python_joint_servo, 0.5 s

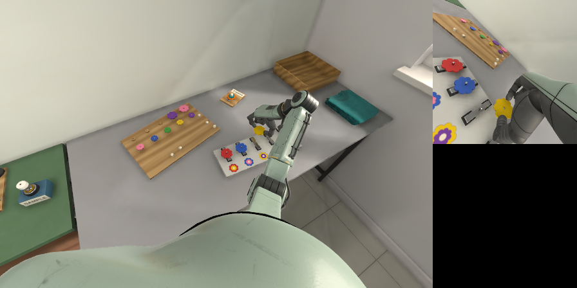R joints 4 37 76 36 -100 -64, 705 82 54, 0 1 -100, 33 95 1, 26, tips 22 25 130, 22 85 131, 8 55 76, -13 51 68. Torso joints 570. Base. Head 24 54. Camera 97 30 741, 54 24 -81, 41 -91 0
arm.servo_j([0.069, 0.650, 1.322, 0.636, -1.740, -1.120])
arm.gripper.move(0.026)
arm.move_thumb(0.022, 0.025, 0.130)
arm.move_index(0.022, 0.085, 0.131)
arm.move_middle(0.008, 0.055, 0.076)
arm.move_ring(-0.013, 0.051, 0.068)
torso.move(0.570)
base.move(0.000, 0.000, 0.000)
head.move(0.420, 0.944)

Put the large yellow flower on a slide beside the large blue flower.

arm.servo_j([0.080, 0.650, 1.316, 0.629, -1.732, -1.127])
arm.gripper.move(0.011)
arm.move_thumb(0.022, 0.031, 0.128)
arm.move_index(0.023, 0.078, 0.128)
arm.move_middle(0.008, 0.054, 0.076)
